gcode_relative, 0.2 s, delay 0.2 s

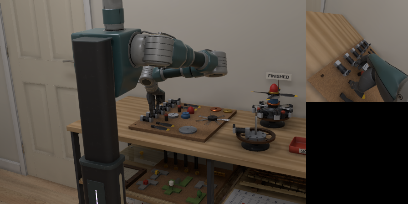R 477 70 85, 0 -1 -100, 99 16 0, 46, tips 15 16 125, 24 77 125, 6 77 125, -10 40 66, -21 39 60. Base. Camera -1135 -736 695, 85 43 -30, 43 -90 -5

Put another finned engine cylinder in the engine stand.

G91 G1 X1.1 Y8.3 Z-9.7 A-0.1 B-0.4 C-2.2 S46.0
